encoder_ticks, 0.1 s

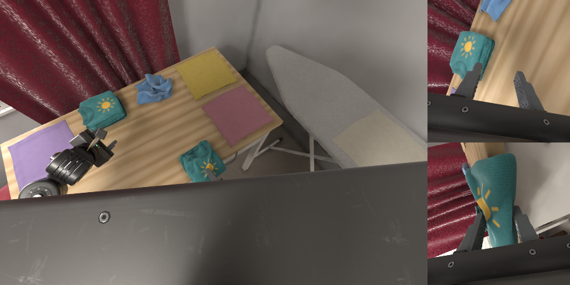R joints 1 17 -94 84 62 -8 111, 300 -5 863, 84 45 -31, -27 -14 -95, 43. L joints -19 31 1 128 -24 -56 -12, 435 350 1008, 74 0 -67, -58 -50 -64, 52. Torso joints 945. Base. Camera 109 -5 1617, 40 -4 -91, -9 -100 0
2061,2238,974,3008,2748,1959,3307,43,1834,2397,2065,3502,1777,1414,1914,52,945,0,0,2048

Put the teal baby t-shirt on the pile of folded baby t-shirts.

2061,2238,974,3008,2748,1959,3307,40,1833,2397,2065,3502,1777,1414,1914,52,945,0,0,2048
